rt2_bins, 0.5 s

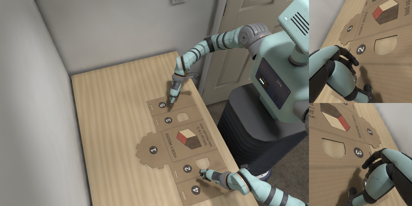R 415 -214 39, -1 3 -100, 73 68 2, 30, tips 13 10 92, 13 68 92, 5 36 62. L 417 217 37, -1 -2 -100, -71 70 -1, 29, tips 13 -11 92, 13 -68 92, 5 -36 62. Base. Camera 734 446 1080, -17 -54 -83, -95 31 -1

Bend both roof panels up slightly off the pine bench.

0 168 86 115 141 110 172 165 128 125 127 128 130 128 129 128 129 171 169 115 115 110 84 166 128 129 127 128 128 128 128 128 128 128 128 128
